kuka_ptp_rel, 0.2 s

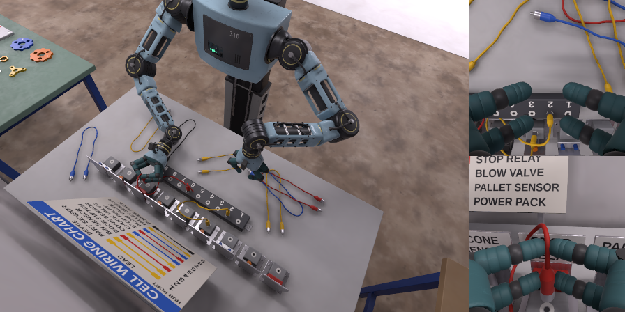R joints 45 22 -91 80 -49 -60 -156, 606 -44 97, 99 12 -8, 12 -99 -1, 0, tips 19 -8 108, 19 9 108, -19 12 108, -19 -12 108. L joints 29 61 -33 123 68 -103 -44, 389 272 156, -1 0 -100, 1 100 0, 26, tips 19 21 109, 19 -21 109, -19 -21 109, -19 21 109. Torso joints 769. Base. Camera 807 419 930, -49 -24 -84, -52 85 6

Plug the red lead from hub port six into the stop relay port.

R: PTP_REL {A1 -0.34, A2 -0.42, A3 -0.14, A4 -0.96, A5 -0.65, A6 0.13, A7 1.13}
R: GRIP(0.0)
L: GRIP(25.7)
